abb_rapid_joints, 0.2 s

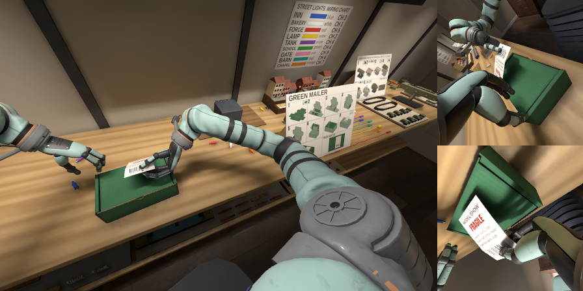R joints 48 51 -33 111 129 -81 -172, 445 -54 997, 16 99 -6, -42 2 -91, 0, tips 13 32 104, 18 40 104, 3 43 105. L joints 75 37 -45 72 136 -106 -29, 537 75 981, 0 0 -100, 31 95 0, 38, tips 13 -14 105, 17 -64 106, 3 -65 105. Torso joints 238. Base. Head -35 39. Camera 133 -50 1365, 54 -45 -71, -57 -81 8
T_ROB_R: MoveAbsJ [47.9,51.3,-33.4,110.5,129.2,-81.2,-172.5], vmax, fine, tool0;
T_ROB_R: g_MoveTo 0.0;
T_ROB_R: Set_thumb [13.2,32.5,104.1];
T_ROB_R: Set_index [18.4,40.5,103.9];
T_ROB_R: Set_middle [3.0,43.3,105.1];
T_ROB_L: MoveAbsJ [75.2,37.3,-45.0,71.7,136.3,-105.8,-28.6], vmax, fine, tool0;
T_ROB_L: g_MoveTo 38.3;
T_ROB_L: Set_thumb [12.8,-13.6,104.8];
T_ROB_L: Set_index [17.4,-64.4,105.7];
T_ROB_L: Set_middle [3.2,-64.6,105.0];
Set_torso [237.6];
Set_base [0.0,0.0,0.0];
Set_head [-35.4,39.1];

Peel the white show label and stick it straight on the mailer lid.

T_ROB_R: MoveAbsJ [44.9,45.4,-29.3,107.3,128.1,-88.2,-172.5], vmax, fine, tool0;
T_ROB_R: g_MoveTo 0.4;
T_ROB_R: Set_thumb [13.8,41.0,101.1];
T_ROB_R: Set_index [16.8,33.9,101.2];
T_ROB_R: Set_middle [3.1,41.7,104.2];
T_ROB_L: MoveAbsJ [75.2,37.2,-45.0,71.6,136.2,-105.8,-28.8], vmax, fine, tool0;
T_ROB_L: g_MoveTo 38.4;
T_ROB_L: Set_thumb [12.9,-13.4,104.8];
T_ROB_L: Set_index [17.4,-64.2,105.7];
T_ROB_L: Set_middle [3.2,-65.0,104.8];
